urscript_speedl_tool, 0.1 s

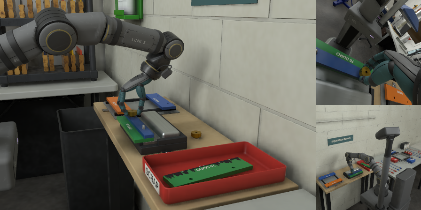R -73 279 910, 0 100 0, -100 0 0, 21, tips 12 23 105, 20 56 106, 5 56 105. Base. Camera 342, 0 27 96, 100 0 0

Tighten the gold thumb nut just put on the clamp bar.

speedl(in_tool([-0.007, 0.006, 0.003, -0.03, -0.08, 1.31]), a=5)
rq_move(240)
set_thumb([0.000, 0.000, 0.000])
set_index([0.000, 0.000, 0.000])
set_middle([0.000, 0.000, 0.000])
set_base([0.000, 0.000, 0.00])
